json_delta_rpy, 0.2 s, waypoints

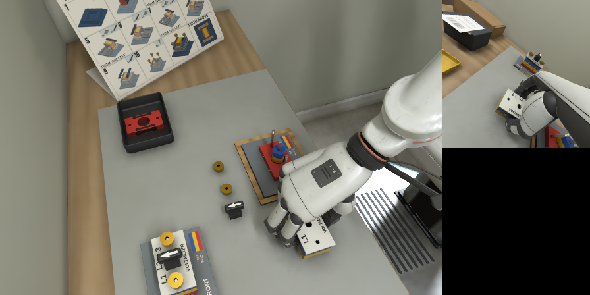R 506 98 836, -1 0 -100, 100 0 -1, 48, tips 22 31 176, 34 101 178, 9 101 178, -14 57 90, -30 56 81. Camera 712 295 1426, -15 -59 -79, -95 30 -5

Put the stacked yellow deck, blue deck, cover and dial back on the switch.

{"arm": {"position": {"x": 0.8, "y": -0.5, "z": 15.7}, "rotation": {"roll": 0.0, "pitch": -0.1, "yaw": 0.0}, "grip": 0.25, "thumb": {"thumb_x": 1.8, "thumb_y": 21.1, "thumb_z": -4.5}, "index": {"index_x": -1.1, "index_y": -12.1, "index_z": -2.1}, "middle": {"middle_x": -1.0, "middle_y": -11.5, "middle_z": -3.0}, "ring": {"ring_x": 0.0, "ring_y": 0.0, "ring_z": -4.1}, "little": {"little_x": 0.9, "little_y": 0.7, "little_z": -2.5}}}
